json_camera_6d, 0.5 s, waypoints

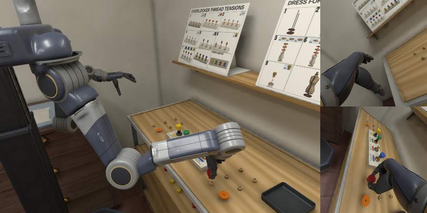R 178 226 727, 9 91 41, -3 -41 91, 12, tips 15 27 124, 15 65 125, 6 45 63, -10 43 56, -22 42 51. L -198 -115 1249, 52 67 53, -74 67 -11, 96, tips 15 12 123, 21 -106 124, 4 -106 125, -13 -107 122, -28 -104 102. Base. Camera 589, -8 -91 -41
{"right": {"position": [0.178, 0.226, 0.727], "rotation": [-0.996, 0.090, 0.010, -0.027, -0.406, 0.913], "gripper": 0.012, "thumb": [0.015, 0.027, 0.124], "index": [0.015, 0.065, 0.125], "middle": [0.006, 0.045, 0.063], "ring": [-0.010, 0.043, 0.056], "little": [-0.022, 0.042, 0.051]}, "left": {"position": [-0.198, -0.115, 1.249], "rotation": [0.427, 0.335, -0.840, -0.738, 0.665, -0.110], "gripper": 0.096, "thumb": [0.015, 0.012, 0.123], "index": [0.021, -0.106, 0.124], "middle": [0.004, -0.106, 0.125], "ring": [-0.013, -0.107, 0.122], "little": [-0.028, -0.104, 0.102]}, "base": [0.000, 0.000, 0.000]}

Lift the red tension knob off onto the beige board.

{"right": {"position": [0.179, 0.239, 0.734], "rotation": [-0.996, 0.090, 0.010, -0.028, -0.406, 0.913], "gripper": 0.000, "thumb": [0.017, 0.044, 0.120], "index": [0.018, 0.047, 0.120], "middle": [0.006, 0.045, 0.063], "ring": [-0.010, 0.043, 0.056], "little": [-0.022, 0.042, 0.051]}, "left": {"position": [-0.198, -0.115, 1.249], "rotation": [0.427, 0.335, -0.840, -0.738, 0.666, -0.110], "gripper": 0.096, "thumb": [0.015, 0.012, 0.123], "index": [0.021, -0.106, 0.124], "middle": [0.004, -0.106, 0.125], "ring": [-0.013, -0.107, 0.122], "little": [-0.028, -0.104, 0.102]}, "base": [0.000, 0.000, 0.000]}
